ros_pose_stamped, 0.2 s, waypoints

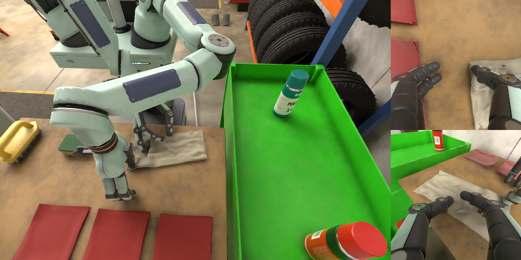R 510 288 833, 62 56 -54, 67 -74 0, 44, tips 0 -16 177, 15 18 178, -15 82 181. L 669 209 824, 3 0 -100, -99 -14 -3, 70, tips 0 47 177, 15 -45 178, -15 -45 178. Camera 872 433 1345, -60 -6 -80, -8 100 -2
right_pose: {position: {x: 0.5104, y: 0.2878, z: 0.8329}, orientation: {x: -0.819, y: -0.317, z: -0.447, w: 0.170}}
right_gripper: {position: 0.0437}
right_thumb: {thumb_x: 0.0000, thumb_y: -0.0158, thumb_z: 0.1768}
right_index: {index_x: 0.0152, index_y: 0.0185, index_z: 0.1783}
right_middle: {middle_x: -0.0152, middle_y: 0.0823, middle_z: 0.1810}
left_pose: {position: {x: 0.6687, y: 0.2092, z: 0.8239}, orientation: {x: -0.754, y: 0.657, z: -0.011, w: 0.008}}
left_gripper: {position: 0.0699}
left_thumb: {thumb_x: 0.0000, thumb_y: 0.0471, thumb_z: 0.1768}
left_index: {index_x: 0.0152, index_y: -0.0453, index_z: 0.1781}
left_middle: {middle_x: -0.0152, middle_y: -0.0453, middle_z: 0.1780}

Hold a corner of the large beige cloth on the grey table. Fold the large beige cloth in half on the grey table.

right_pose: {position: {x: 0.5026, y: 0.2815, z: 0.8317}, orientation: {x: -0.820, y: -0.316, z: -0.446, w: 0.170}}
right_gripper: {position: 0.0433}
right_thumb: {thumb_x: 0.0000, thumb_y: -0.0161, thumb_z: 0.1765}
right_index: {index_x: 0.0152, index_y: 0.0184, index_z: 0.1783}
right_middle: {middle_x: -0.0152, middle_y: 0.0820, middle_z: 0.1811}
left_pose: {position: {x: 0.6692, y: 0.2097, z: 0.8190}, orientation: {x: -0.755, y: 0.656, z: -0.016, w: 0.015}}
left_gripper: {position: 0.0687}
left_thumb: {thumb_x: 0.0000, thumb_y: 0.0452, thumb_z: 0.1774}
left_index: {index_x: 0.0152, index_y: -0.0457, index_z: 0.1781}
left_middle: {middle_x: -0.0152, middle_y: -0.0452, middle_z: 0.1780}
